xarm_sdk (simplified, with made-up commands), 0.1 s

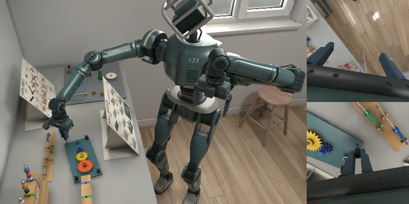R 565 -417 861, 0 -1 -100, 20 -98 1, 14. L 358 260 1248, 0 0 -100, -4 100 0, 110. Base. Camera 1161 539 1932, -65 -43 -63, -57 82 2
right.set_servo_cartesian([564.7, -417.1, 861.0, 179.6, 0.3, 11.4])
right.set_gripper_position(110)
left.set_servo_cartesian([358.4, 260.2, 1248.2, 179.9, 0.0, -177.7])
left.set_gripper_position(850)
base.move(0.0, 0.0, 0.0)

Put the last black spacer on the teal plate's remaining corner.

right.set_servo_cartesian([565.2, -416.7, 855.1, 179.7, 0.0, 11.2])
right.set_gripper_position(3)
left.set_servo_cartesian([358.3, 260.1, 1248.3, 179.9, 0.0, -177.7])
base.move(-0.1, -0.2, 0.0)
